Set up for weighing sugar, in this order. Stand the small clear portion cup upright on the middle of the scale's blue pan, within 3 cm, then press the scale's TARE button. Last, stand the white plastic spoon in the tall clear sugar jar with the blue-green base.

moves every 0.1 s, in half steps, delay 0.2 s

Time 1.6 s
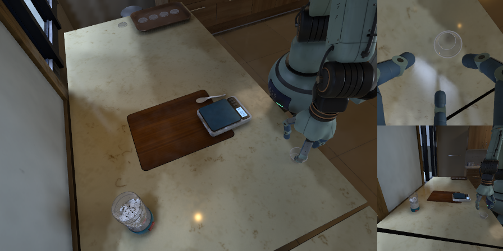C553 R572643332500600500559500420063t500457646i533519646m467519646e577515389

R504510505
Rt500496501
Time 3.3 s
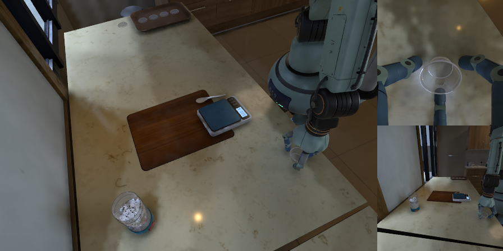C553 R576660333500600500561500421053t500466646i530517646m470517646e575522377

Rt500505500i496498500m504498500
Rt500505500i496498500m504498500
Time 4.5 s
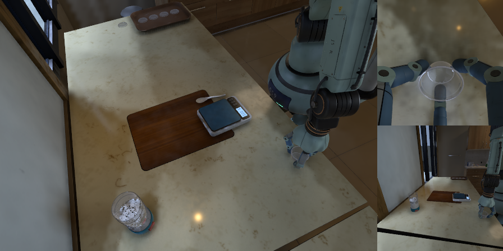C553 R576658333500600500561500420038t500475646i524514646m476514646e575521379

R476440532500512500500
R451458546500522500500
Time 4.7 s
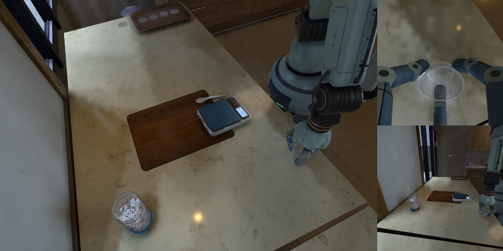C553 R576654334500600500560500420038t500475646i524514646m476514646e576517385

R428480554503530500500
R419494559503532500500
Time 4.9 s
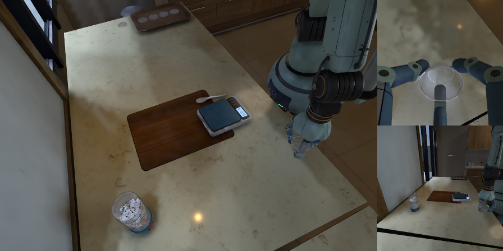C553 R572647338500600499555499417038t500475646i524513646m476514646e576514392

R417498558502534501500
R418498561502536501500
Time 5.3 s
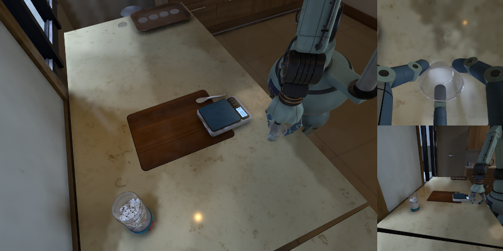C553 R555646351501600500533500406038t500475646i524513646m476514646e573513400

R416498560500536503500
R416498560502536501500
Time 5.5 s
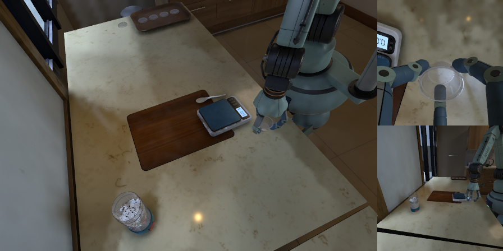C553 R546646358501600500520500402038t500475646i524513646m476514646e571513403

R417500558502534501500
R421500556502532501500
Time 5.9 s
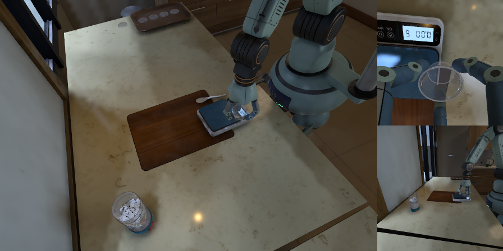C553 R528645371501600499494500400038t500475646i524513646m476514646e567513406

R461500526502516501500i496499499
R480500513
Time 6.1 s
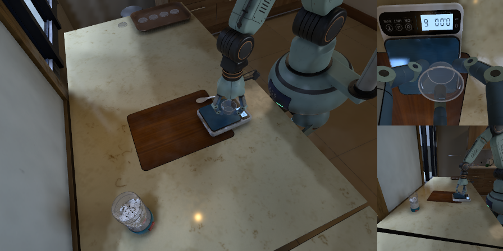C553 R521645376501600500483500401038t500475646i524513646m476514646e565514407

R494500505
hold
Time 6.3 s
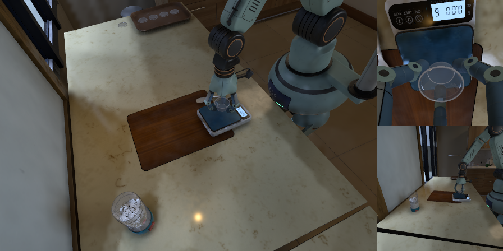C553 R517645378501600500478500402038t500475646i523514646m476514646e564515407

hold
R500514497i497499499
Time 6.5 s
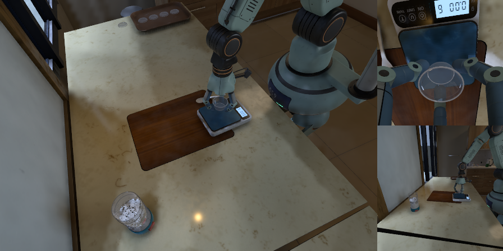C553 R517645379500600500478500402038t500475646i523514646m475514646e564515407

R500526497
R500528497
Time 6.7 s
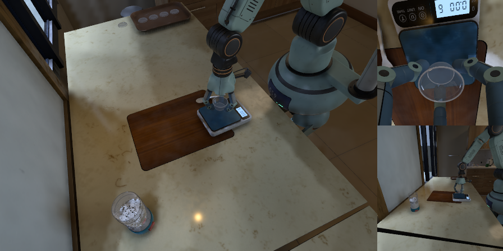C553 R517645379500600500478500402038t500475646i523514646m475514646e563515406

R501524498
R500520500
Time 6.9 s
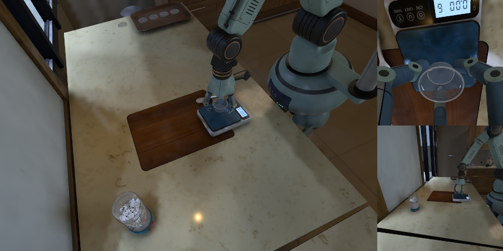C553 R517649378500600500478500402038t500475646i523514646m475514646e560516405

R500518500t500501500i498499500m502499500
R500510500i499500500m501500500
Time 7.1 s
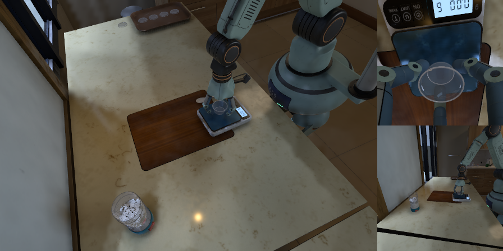C553 R517651378500600500478500402038t500475646i523514646m475514646e559517404

Rt500499500i501501500m499501500
Rt500497500i503502500m497502500
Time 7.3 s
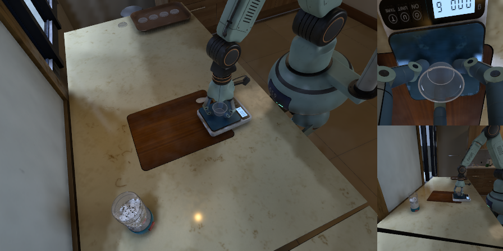C553 R517653378500600500478500402038t500475646i523514646m475514646e558518404

Rt500494500i505502500m495502500
Rt500491500i507503500m493504500
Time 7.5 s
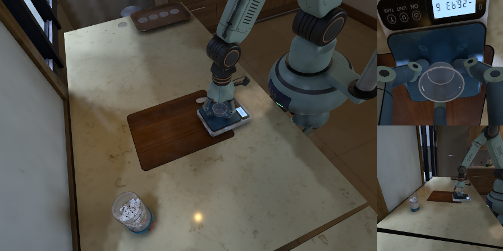C553 R517653378500600500478500402040t500474646i524515646m475515646e558518404

Rt500492500m496502500
hold
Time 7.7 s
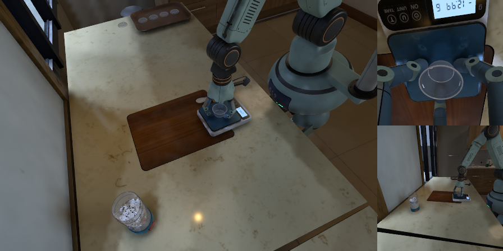C553 R517653378500600500478500402046t500470646i527516646m472516646e558518404

hold
hold
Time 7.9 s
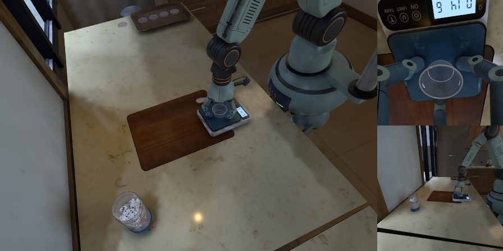C553 R517653378500600500478500402055t500465646i530518646m469518646e558518404

hold
hold
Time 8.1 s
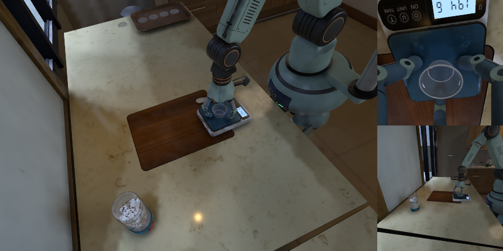C553 R517653378500600500478500402056t500464646i531518646m469518646e558518404

R500498500t500493500i506504500m494504500
R500492500
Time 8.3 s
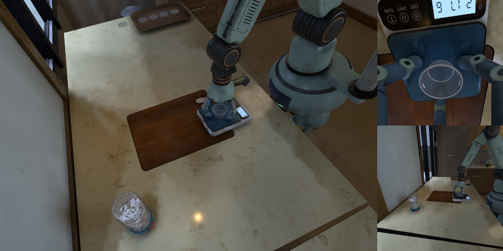C553 R517653378500600500478500402056t500464646i531518646m469518646e558518404

R500472500i505503500
R503452502
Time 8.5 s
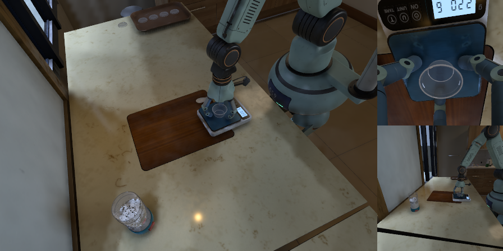C553 R517652378500600500478500402065t500459646i535520646m465520646e559518404

R516438515500504493500
R532434531504508485500
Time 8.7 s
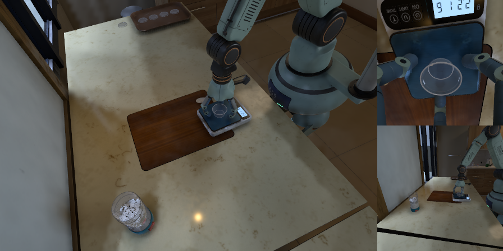C553 R517649378500600500478500402069t500457646i536521646m463521646e562515406

R550446550505512476500
R565472560506516472500
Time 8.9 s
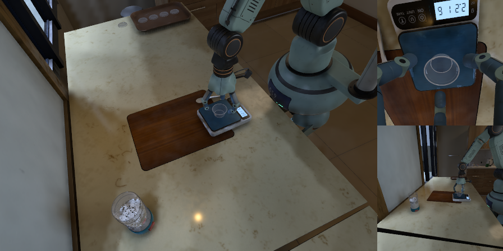C553 R519642380504600501476501403070t500457646i537521646m463521646e568512410

R565504563507516470500
R559532558506514472500
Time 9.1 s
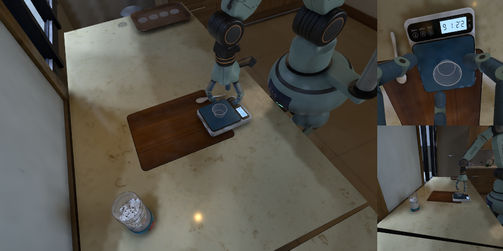C553 R528636388515599502470507405070t500457646i537521646m463521646e572510413

R545536543505510476500
R529528529504506485500
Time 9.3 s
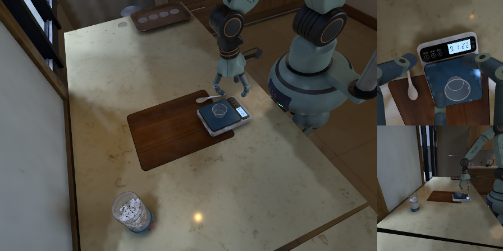C553 R535639395526597503466512407070t500457646i537521646m463521646e570511413

R516516515503504492500
hold
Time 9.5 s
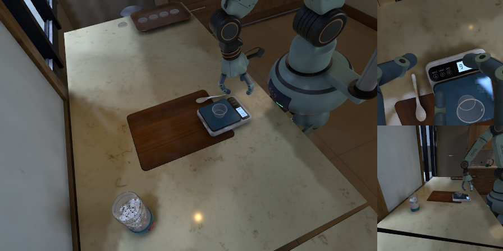C553 R538642397531595503465515408070t500457646i537521646m463521646e567512412

R500500500
hold
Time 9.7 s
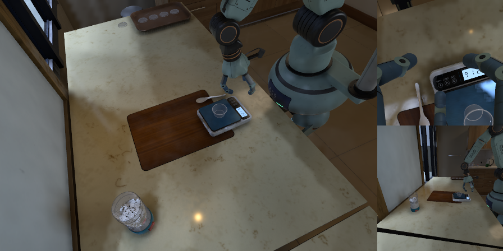C553 R539643399533594504464516408070t500457646i537521646m463521646e566512412

R500502500
R500520500
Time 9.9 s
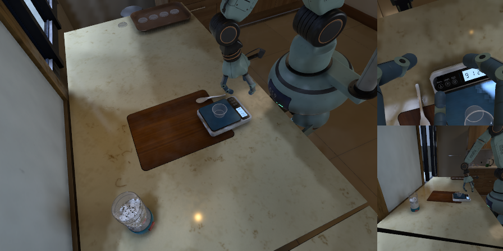C553 R539643399533594504464516408070t500457646i537521646m463521646e566512412

R497536500
R497536500
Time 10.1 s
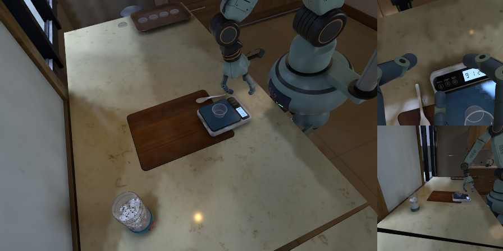C553 R539646399533594504464516408070t500457646i537521646m463521646e565513412

R500528500
R500522500
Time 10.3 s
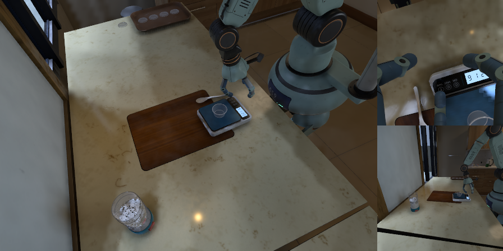C553 R539649399533594504464517408070t500457646i537521646m463521646e561515410

R500518500
R500512500
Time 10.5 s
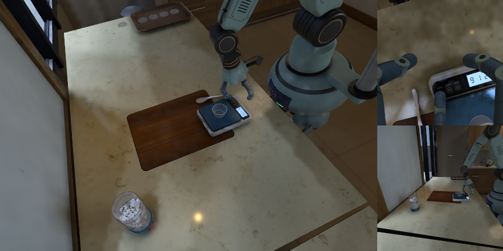C553 R539651399533594504464516408070t500457646i537521646m463521646e559516410

R502502501
R503486500499500504500
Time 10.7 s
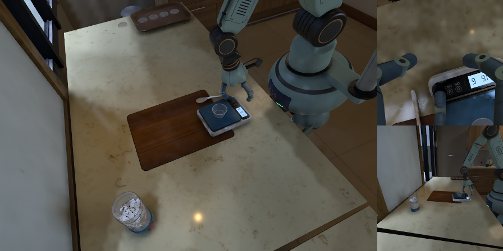C553 R538652399532595504464516408068t500457646i537521646m465521645e558517409

R503470500498500509500m497501502
R504464501498500516500m499500501
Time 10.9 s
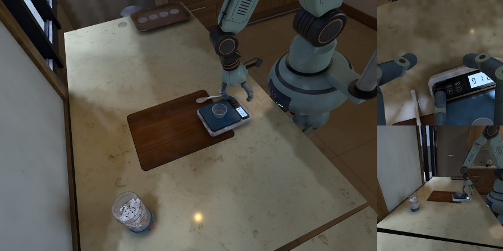C553 R539650399530595504464515408070t500457646i537521646m463521646e560516410

R504468501498500523500
R502478501499500522500
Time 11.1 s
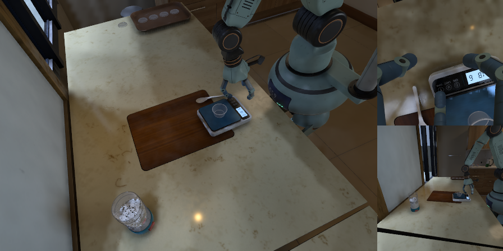C553 R539647399525597503463512408070t500457646i537521646m462522647e566512412

R500488500498500516500
R500496500
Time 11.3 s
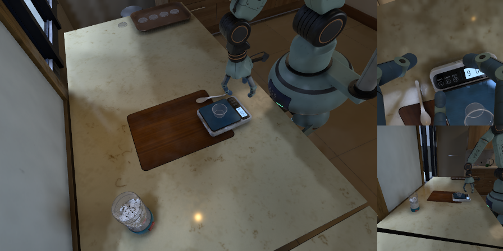C553 R539644399515599502462508408070t500457646i537521646m462522647e573510414

R500498500
hold
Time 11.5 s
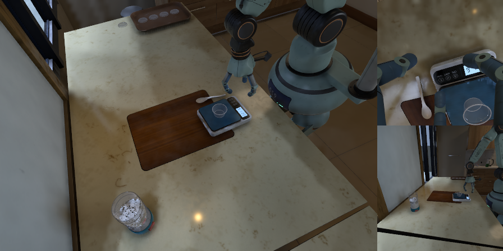C553 R539644399513599502462507408070t500457646i537521646m462522647e575509415

hold
hold
Rt500494502i506503502m495503501
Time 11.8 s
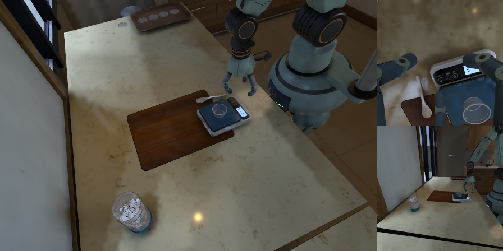C553 R539644399513599502462507408070t500457646i537521646m462522647e575509415

Rt500482503i516509503m485509502
Rt500471502i527515502m474515501
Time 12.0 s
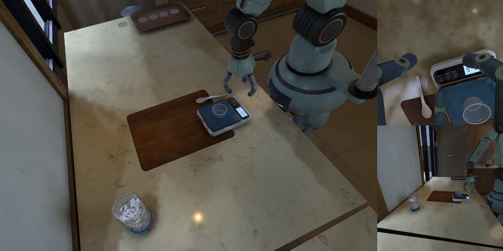C553 R539644399513599502462507408070t500457646i537522646m462522647e575509415

Rt500467498i528516498m472516498
Rt500479497
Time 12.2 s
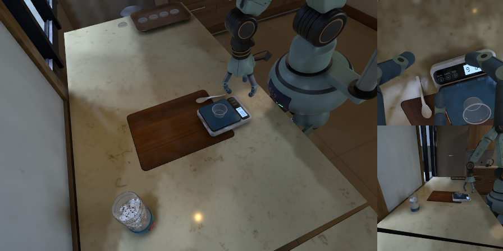C553 R539644399513599502462507408092t500445649i546527649m454527649e575509415

Rt500489498m490506498
Rt500497499i504502499
